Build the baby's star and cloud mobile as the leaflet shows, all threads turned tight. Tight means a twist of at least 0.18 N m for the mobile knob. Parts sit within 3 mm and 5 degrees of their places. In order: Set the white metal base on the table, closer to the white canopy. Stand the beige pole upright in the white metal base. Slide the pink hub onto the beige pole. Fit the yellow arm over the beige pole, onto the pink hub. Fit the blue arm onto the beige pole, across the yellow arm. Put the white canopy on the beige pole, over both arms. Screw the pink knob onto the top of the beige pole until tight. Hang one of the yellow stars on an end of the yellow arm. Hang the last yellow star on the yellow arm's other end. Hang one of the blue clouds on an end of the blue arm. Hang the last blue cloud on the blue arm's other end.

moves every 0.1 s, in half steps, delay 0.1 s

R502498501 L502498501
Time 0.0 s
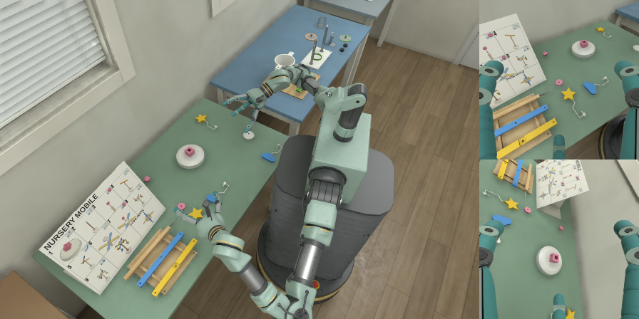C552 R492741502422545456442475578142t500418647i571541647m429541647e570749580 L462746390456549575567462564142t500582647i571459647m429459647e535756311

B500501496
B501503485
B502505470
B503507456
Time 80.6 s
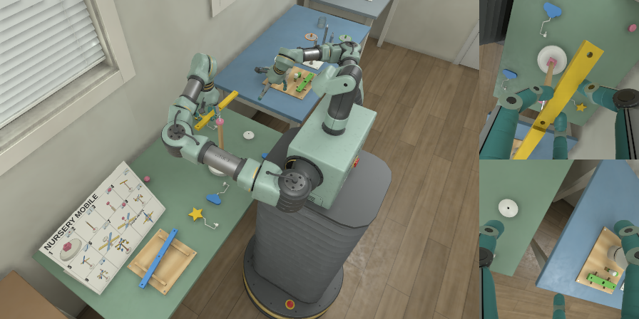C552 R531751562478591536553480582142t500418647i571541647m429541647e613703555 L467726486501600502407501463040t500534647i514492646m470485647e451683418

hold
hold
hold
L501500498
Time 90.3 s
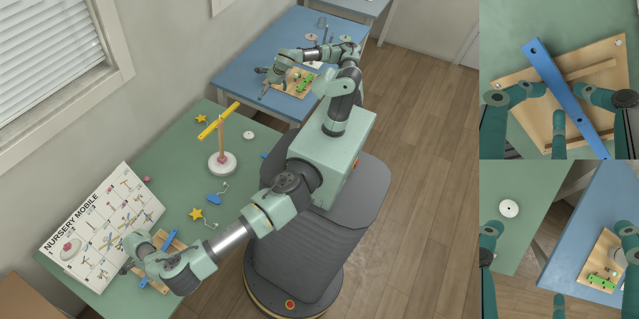C552 R531751562478591536553480582142t500418647i571541647m429541647e613703555 L412812365499600500408499540036t500528645i522487644m478488644e458714327

Lm493496503
Lt500508502m490495503
Lm496498501
Lt500501500i503498501
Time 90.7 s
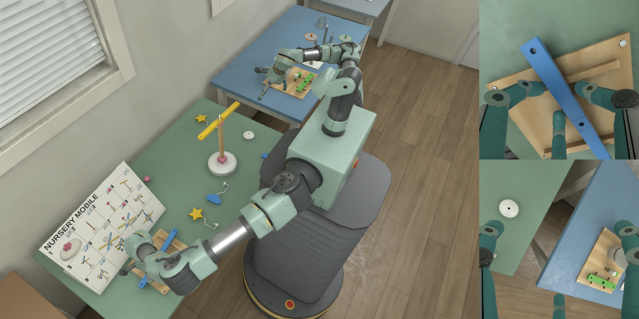C552 R531751562478591536553480582142t500418647i571541647m429541647e613703555 L412813365499600500408499540047t500533647i526485646m472484647e458715327

Lt500489500
Lt500488501
Lt500487500
Lt500485497i502499500
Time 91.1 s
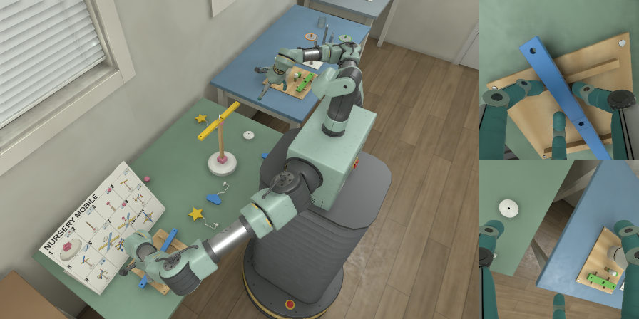C552 R531751562478591536553480582142t500418647i571541647m429541647e613703555 L412813365499600500408499540042t500523647i527484647m472484647e458715327

Lt500483496
Lt500484496
Lt500485496
Lt500483494i500503500
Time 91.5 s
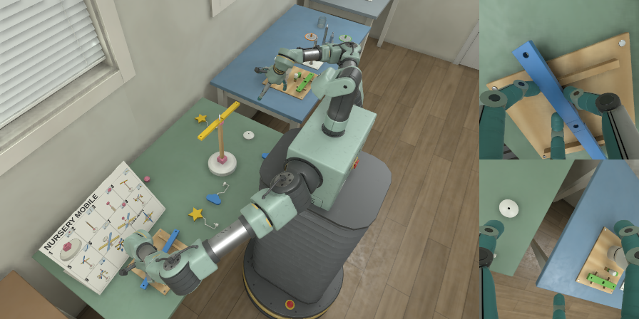C552 R531751562478591536553480582142t500418647i571541647m429541647e613703555 L412813365499600500408499540039t500513647i528480647m472480647e458715327

Lt500483493
Lt500485493i500506499m500506499
Lt500487494i500508499m501508499
hold
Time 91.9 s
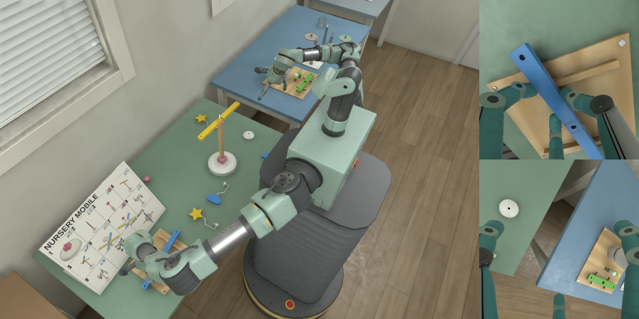C552 R531751562478591536553480582142t500418647i571541647m429541647e613703555 L412813365499600500408499540039t500510647i528477647m472477647e458715327

hold
L503492499
L503480499
L502454501
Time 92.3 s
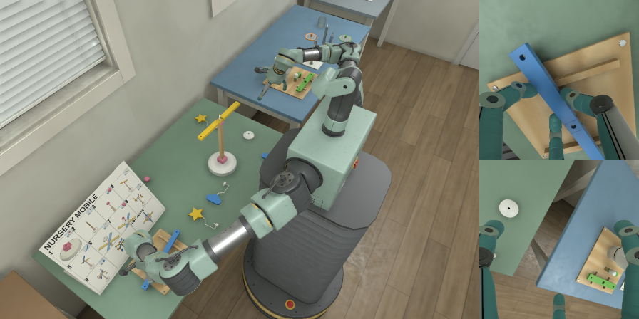C552 R531751562478591536553480582142t500418647i571541647m429541647e613703555 L412812364499600500408500540039t500510648i528477646m472477647e458714327

L500426504
L501400515501496503500
L502382529500490504500
L508378548501484513500
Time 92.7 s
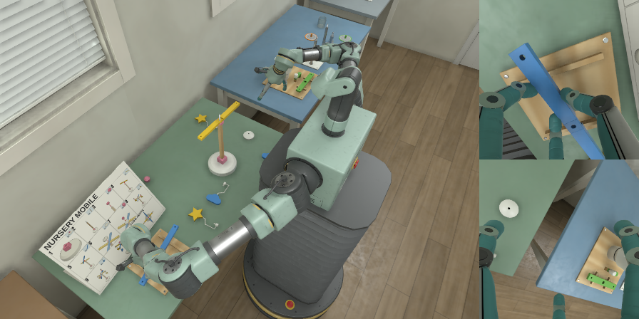C552 R531751562478591536553480582142t500418647i571541647m429541647e613703555 L412797367498600500407498538039t500510648i528477646m472477647e459708322

L511382562501478522500
L516392572504474529500
L519402580507470533500
L525412586513470533500
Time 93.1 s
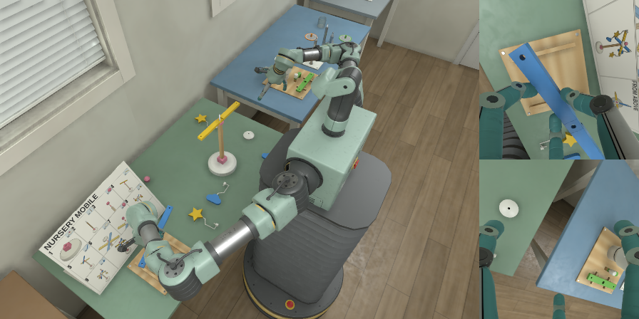C552 R531751562478591536553480582142t500418647i571541647m429541647e613703555 L414776380480598501404480521039t500510648i528477646m472477647e460702320

L528418591516470532500
L534422598521470529500
L538424604523470524500e469490542
L544426606526470516500
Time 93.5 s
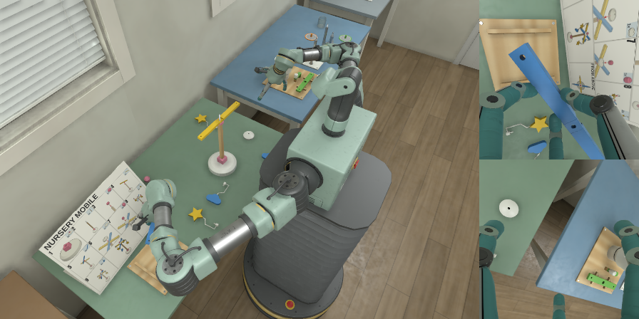C552 R531751562478591536553480582142t500418647i571541647m429541647e613703555 L418765395465593506407464504039t500510648i528477646m472477647e457701324

L545426609527470508500
L549430608526470499500
L554432608526472495500
L558436607527474491500
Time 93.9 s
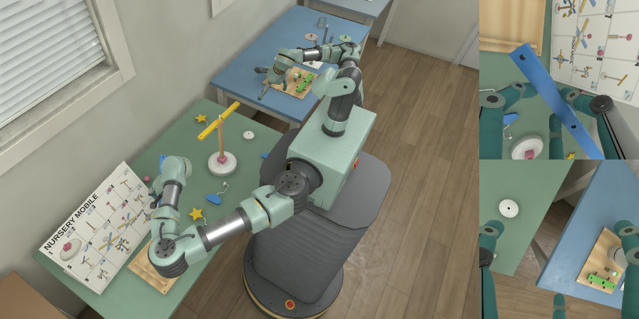C552 R531751562478591536553480582142t500418647i571541647m429541647e613703555 L427751417461591515409464479039t500510648i528477646m472477647e450699336

L563438607526474488500
L565440607526474488500
L569442607524474488500
L572444604523474485500
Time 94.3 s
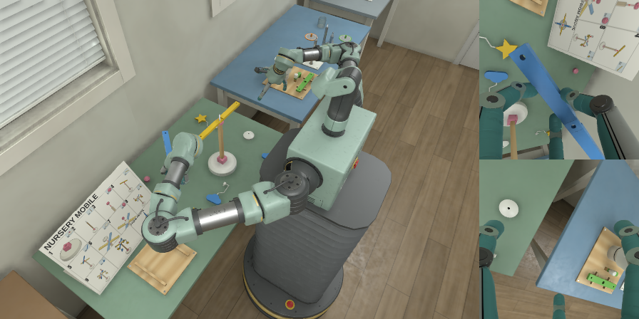C552 R531751562478591536553480582142t500418647i571541647m429541647e613703555 L437742434464591521411474462039t500510648i528477646m472477647e444698353

L575446603522476482500
L577448601520476482500
L580450600518476479500
L583452599513476477500
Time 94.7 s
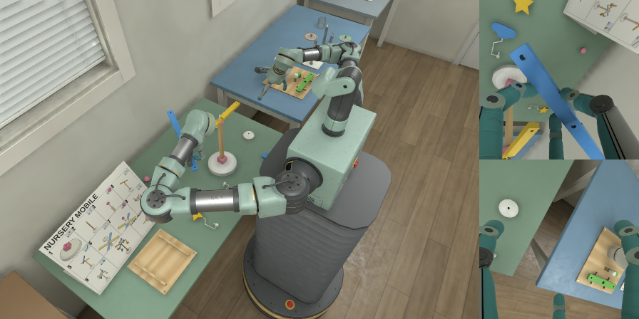C552 R531751562478591536553480582142t500418647i571541647m429541647e613703555 L450734452470591527416488447039t500510648i528477646m472477647e441696374

L585456598506476472500
L586458596497476469500
L587462592489476466500
L586468585482476468500
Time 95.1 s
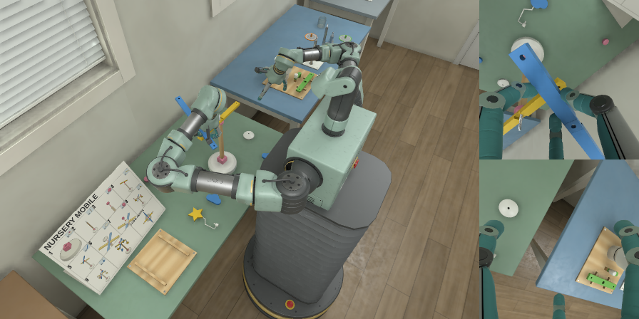C552 R531751562478591536553480582142t500418647i571541647m429541647e613703555 L467726472485596522426503433039t500510648i528477646m472477647e443692397

L583476580478476468500
L582486573474476473500
L576498565474476478500e556476608
L562510551480480484500e546480581
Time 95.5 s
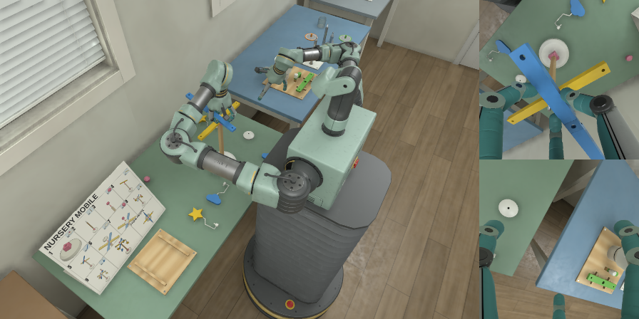C552 R531751562478591536553480582142t500418647i571541647m429541647e613703555 L479724483497600507436504424039t500510648i528477646m472477647e452688419

L543516533488486491500e532496552
L522512515e517502528
hold
hold
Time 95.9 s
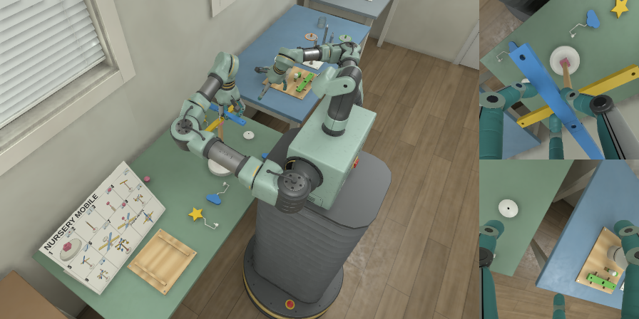C552 R531751562478591536553480582142t500418647i571541647m429541647e613704555 L485727488501600501441502420039t500510648i528477646m472477647e456687426

hold
hold
hold
hold
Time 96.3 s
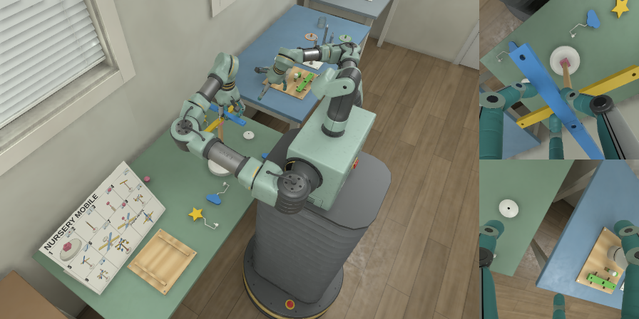C552 R531751562478591536553480582142t500418647i571541647m429541647e613704555 L485727488501600501440502420039t500510648i528477646m472477647e456687426

hold
L500498494
hold
hold
hold
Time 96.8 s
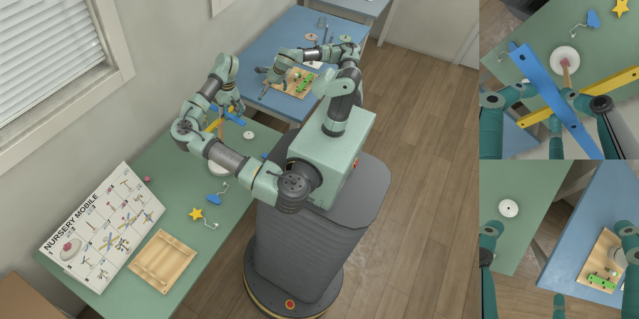C552 R531751562478591536553480582142t500418647i571541647m429541647e613704555 L485727488501600502440502420039t500510648i528477646m472477647e456687425

L501498496500498500500
L501502496499498502500
L504506495497498503500
L504510495496500505500
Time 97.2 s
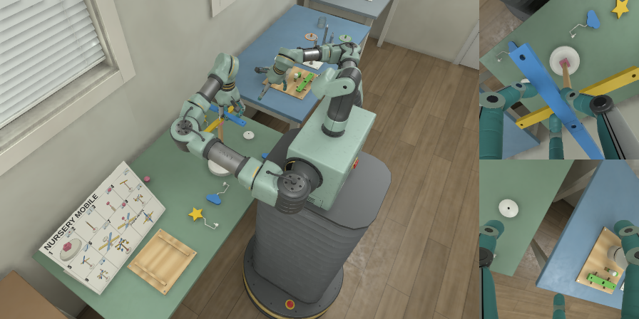C552 R531751562478591536553480582142t500418647i571541647m429541647e613704555 L485728487500600501441501419039t500510648i528477646m472477647e456687426

L504512495
L503514497
L501518496
L501522496
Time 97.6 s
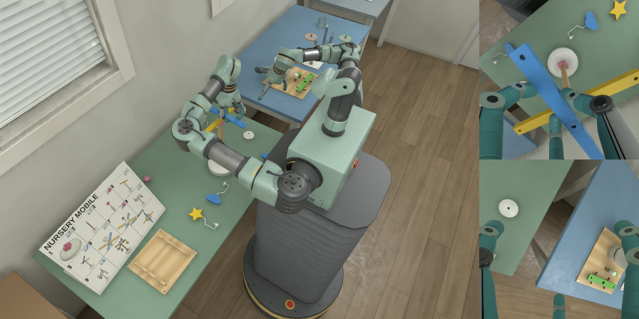C552 R531751562478591536553480582142t500418647i571541647m429541647e613704555 L485731487499600499441499419039t500510648i528477646m472477647e456688426

L501530496
L501534496
L501530496
L501524496
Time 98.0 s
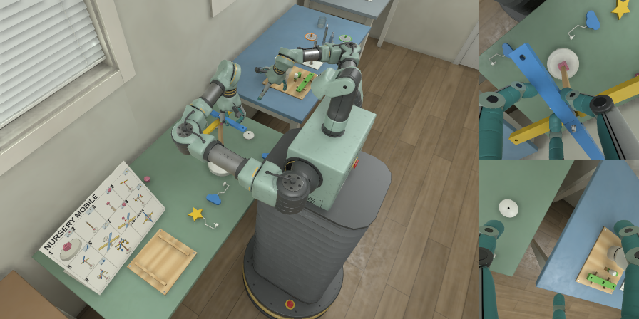C552 R531751562478591536553480582142t500418647i571541647m429541647e613704555 L485736487499600499441499419039t500510648i528477646m472477647e456693426

L501518496
L499512497
hold
L500502496
